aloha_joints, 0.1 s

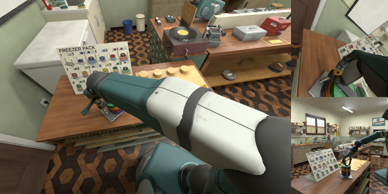R joints -83 9 104 29 0, 112 544 979, 0 0 -100, 13 99 0, 22, tips 15 28 125, 21 65 125, 5 65 125. Torso joints 481. Base. Head 30 56. Camera 2 208 1421, 49 28 -83, 49 -87 0
[-1.447, 0.162, 1.816, 0.514, 0.004, 0.23, 0.015, 0.028, 0.125, 0.021, 0.065, 0.125, 0.005, 0.065, 0.125, 0.481, 0.000, 0.000, 0.000, 0.518, 0.976]

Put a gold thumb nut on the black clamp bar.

[-1.448, 0.167, 1.825, 0.500, 0.004, 0.08, 0.016, 0.037, 0.122, 0.020, 0.058, 0.124, 0.004, 0.060, 0.123, 0.481, 0.000, 0.000, 0.000, 0.517, 0.976]
